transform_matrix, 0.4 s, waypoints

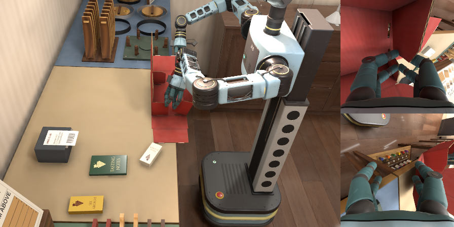R 390 -286 842, 3 71 -71, 3 71 71, 80, tips 18 -51 135, 19 46 136, -19 44 136, -19 -46 136. L 448 105 879, 29 50 -82, -20 87 46, 0, tips 19 9 128, 19 -4 126, -19 -5 126, -19 8 129. Base. Camera 518 1216 1803, -5 -75 -66, -100 2 5
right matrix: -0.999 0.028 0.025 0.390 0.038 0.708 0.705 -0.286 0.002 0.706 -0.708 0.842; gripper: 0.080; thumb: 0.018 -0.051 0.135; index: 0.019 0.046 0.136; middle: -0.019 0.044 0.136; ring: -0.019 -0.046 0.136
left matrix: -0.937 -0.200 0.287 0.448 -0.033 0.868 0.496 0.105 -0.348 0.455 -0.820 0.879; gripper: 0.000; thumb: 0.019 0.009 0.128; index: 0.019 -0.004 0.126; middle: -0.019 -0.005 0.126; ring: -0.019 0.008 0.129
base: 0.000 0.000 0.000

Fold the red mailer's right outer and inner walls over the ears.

right matrix: -0.994 -0.084 -0.075 0.411 -0.113 0.725 0.679 -0.221 -0.003 0.683 -0.730 0.899; gripper: 0.031; thumb: 0.018 -0.040 0.131; index: 0.019 0.032 0.130; middle: -0.019 0.035 0.129; ring: -0.019 -0.032 0.130
left matrix: -0.939 -0.199 0.282 0.448 -0.032 0.863 0.504 0.105 -0.344 0.464 -0.817 0.876; thumb: 0.019 -0.014 0.114; index: 0.019 0.018 0.113; middle: -0.019 0.019 0.111; ring: -0.019 -0.028 0.096
